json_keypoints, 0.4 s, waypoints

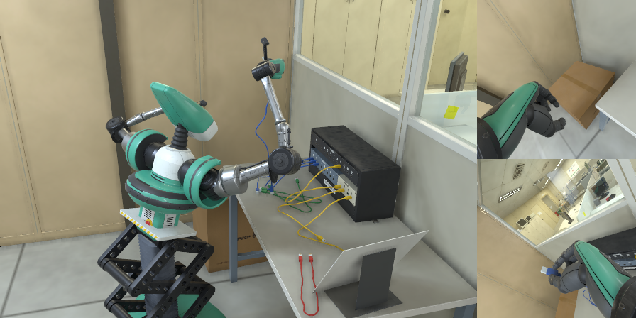R 465 -138 1397, 38 91 -15, 92 -39 -4, 4, tips 15 32 124, 16 57 125, 7 45 62, -10 43 55, -22 42 50. L 490 345 962, 14 -17 -98, -76 -65 0, 14, tips 15 -27 124, 15 -68 126, 6 -43 74, -10 -40 66, -21 -39 59. Base. Camera -853 -1338 1776, 63 66 -41, 72 -69 0
{"right": {"points": [419.0, -247.6, 1414.8, 454.2, -133.5, 1397.4, 475.8, -142.8, 1396.5], "thumb": [15.0, 32.4, 124.1], "index": [16.0, 56.6, 125.1], "middle": [6.6, 45.3, 62.4], "ring": [-9.8, 42.7, 55.5], "little": [-21.8, 41.6, 50.4]}, "left": {"points": [473.3, 365.4, 1078.7, 477.3, 334.1, 961.7, 503.1, 355.9, 961.6], "thumb": [15.1, -26.6, 124.0], "index": [15.1, -67.6, 125.6], "middle": [6.5, -43.1, 74.3], "ring": [-10.1, -39.9, 65.8], "little": [-21.5, -38.5, 59.4]}, "base": [0.0, 0.0, 0.000]}

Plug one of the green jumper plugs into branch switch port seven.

{"right": {"points": [407.2, -264.0, 1411.4, 434.4, -148.5, 1391.2, 453.4, -154.7, 1390.9], "thumb": [16.7, 43.0, 120.7], "index": [17.9, 46.3, 121.5], "middle": [6.5, 45.1, 63.1], "ring": [-10.0, 42.7, 55.5], "little": [-21.3, 41.3, 50.7]}, "left": {"points": [473.1, 365.4, 1078.6, 477.0, 334.1, 961.6, 502.9, 356.0, 961.5], "thumb": [15.2, -26.4, 124.1], "index": [15.0, -67.9, 125.5], "middle": [6.4, -43.2, 74.5], "ring": [-10.1, -39.9, 65.5], "little": [-21.2, -38.5, 59.4]}, "base": [-0.1, -0.1, 0.000]}
